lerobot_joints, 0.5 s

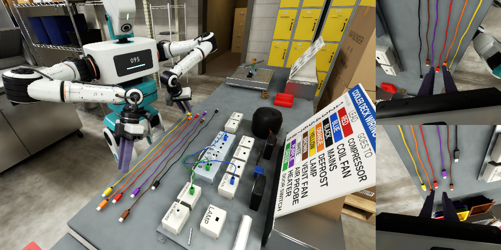R joints 103 43 -112 111 73 -97 -19, 470 -303 117, 19 -48 -86, 98 0 22, 23. L joints 104 16 -112 111 104 -100 35, 332 159 112, -12 51 -85, -83 -53 -20, 23. Torso joints 388. Base. Camera 971 -449 599, -60 58 -55, 71 71 -3
{"right_j1.pos": 102.9, "right_j2.pos": 42.6, "right_j3.pos": -112.0, "right_j4.pos": 111.4, "right_j5.pos": 72.6, "right_j6.pos": -96.6, "right_j7.pos": -18.9, "right_grip.pos": 18, "left_j1.pos": 103.8, "left_j2.pos": 16.2, "left_j3.pos": -111.5, "left_j4.pos": 110.6, "left_j5.pos": 103.9, "left_j6.pos": -99.7, "left_j7.pos": 35.5, "left_grip.pos": 18, "t1.pos": 388.0, "forward.pos": 0.0, "left.pos": 0.0, "turn_left.pos": 0.0}

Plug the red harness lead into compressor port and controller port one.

{"right_j1.pos": 96.4, "right_j2.pos": 31.7, "right_j3.pos": -120.3, "right_j4.pos": 106.5, "right_j5.pos": 65.6, "right_j6.pos": -99.7, "right_j7.pos": -26.0, "right_grip.pos": 18, "left_j1.pos": 96.5, "left_j2.pos": 17.5, "left_j3.pos": -119.9, "left_j4.pos": 109.7, "left_j5.pos": 99.3, "left_j6.pos": -103.5, "left_j7.pos": 18.8, "left_grip.pos": 18, "t1.pos": 388.5, "forward.pos": 0.0, "left.pos": 0.0, "turn_left.pos": 0.0}
